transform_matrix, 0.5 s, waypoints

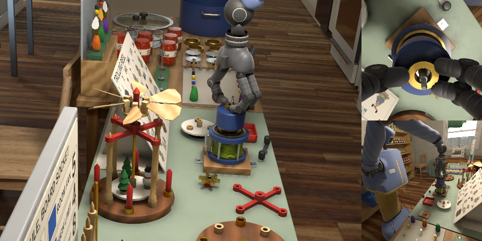R 661 87 172, -3 1 -100, -78 62 3, 27, tips 0 -26 158, 15 24 160, -15 23 160. Base. Camera 643 1600 807, 9 -91 -41, -99 -13 7
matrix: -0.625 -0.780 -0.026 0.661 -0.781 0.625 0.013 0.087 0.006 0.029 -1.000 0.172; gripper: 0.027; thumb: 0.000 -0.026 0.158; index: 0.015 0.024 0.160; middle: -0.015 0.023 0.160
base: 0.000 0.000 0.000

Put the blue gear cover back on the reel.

matrix: -0.625 -0.780 -0.025 0.661 -0.781 0.625 0.013 0.087 0.005 0.028 -1.000 0.154; gripper: 0.012; thumb: 0.000 -0.014 0.152; index: 0.015 0.011 0.154; middle: -0.015 0.012 0.155
